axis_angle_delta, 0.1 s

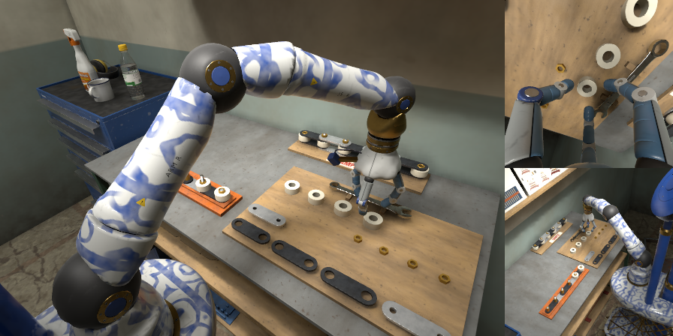R 563 -218 79, 0 0 -100, 100 0 0, 52, tips 0 -34 146, 29 17 147, -29 17 147. Base. Camera 29 -342 542, 61 54 -58, 63 -78 -7

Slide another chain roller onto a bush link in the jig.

position: 0.5 -1.6 -2.0; rotation: -0.61 -0.79 -0.05 0.6; gripper: 5.2; thumb: 0.0 0.0 0.0; index: 0.0 0.0 0.0; middle: 0.0 0.0 0.0
base: 0.0 0.0 0.0
